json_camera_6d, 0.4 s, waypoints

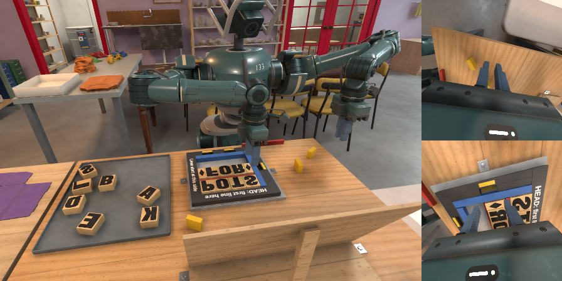R 128 50 733, 3 87 50, 15 49 -86, 52. L 416 -17 745, 3 87 50, 15 49 -86, 14. Base. Camera 482, -2 -87 -50
{"right": {"position": [0.128, 0.050, 0.733], "rotation": [0.988, -0.100, 0.118, 0.152, 0.489, -0.859], "gripper": 0.052}, "left": {"position": [0.416, -0.017, 0.745], "rotation": [0.988, -0.102, 0.112, 0.148, 0.488, -0.860], "gripper": 0.014}, "base": [0.000, 0.000, 0.000]}

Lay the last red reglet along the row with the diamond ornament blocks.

{"right": {"position": [0.201, -0.041, 0.841], "rotation": [0.988, -0.098, 0.120, 0.153, 0.489, -0.859], "gripper": 0.022}, "left": {"position": [0.417, -0.017, 0.745], "rotation": [0.988, -0.102, 0.113, 0.148, 0.488, -0.860], "gripper": 0.014}, "base": [0.000, 0.000, 0.000]}
